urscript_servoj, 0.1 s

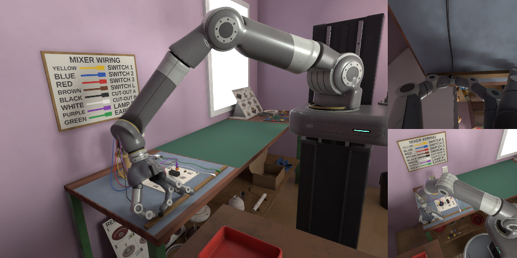R joints 35 63 -14 76 11 74 97, 523 -350 17, -1 38 -93, -100 2 2, 8, tips 0 -17 158, 30 125 157, 0 15 160, -30 122 159. Torso joints 790. Base. Camera 865 135 424, -71 -66 -25, -67 74 -7
servoj([0.6148, 1.1034, -0.2508, 1.3297, 0.1989, 1.2870, 1.6890])
rq_move(242)
set_thumb([0.000, -0.017, 0.158])
set_index([0.030, 0.125, 0.157])
set_middle([0.000, 0.015, 0.160])
set_ring([-0.030, 0.122, 0.159])
set_torso([0.790])
set_base([0.000, 0.000, 0.0000])

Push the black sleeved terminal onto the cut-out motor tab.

servoj([0.6143, 1.1026, -0.2511, 1.3308, 0.1992, 1.2861, 1.6896])
rq_move(255)
set_thumb([0.000, -0.012, 0.158])
set_middle([0.000, 0.010, 0.160])
set_ring([-0.030, 0.125, 0.157])
set_base([0.000, 0.000, -0.0002])
